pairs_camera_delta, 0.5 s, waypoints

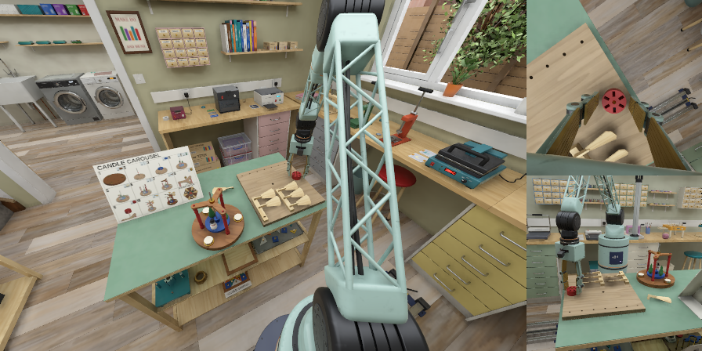R 211 -16 1096, 0 76 65, 97 17 -20, 76. Base. Camera 758, 0 -76 -65

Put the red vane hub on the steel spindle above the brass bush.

grip=-28 | base forward=+0 left=+0 turn_left=+0.0
